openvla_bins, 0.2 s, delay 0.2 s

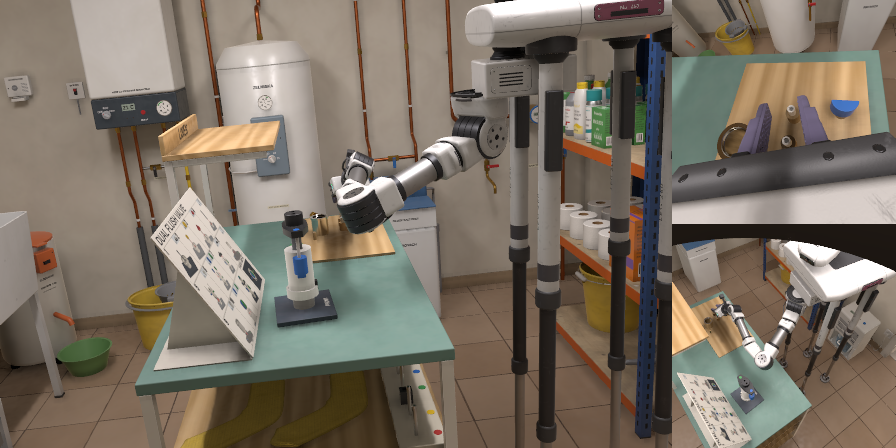R 17 -82 1961, -23 36 91, 94 -17 30, 32. Base. Camera 572, -10 -96 -28

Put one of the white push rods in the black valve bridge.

128 129 129 128 128 128 75 128 128 128
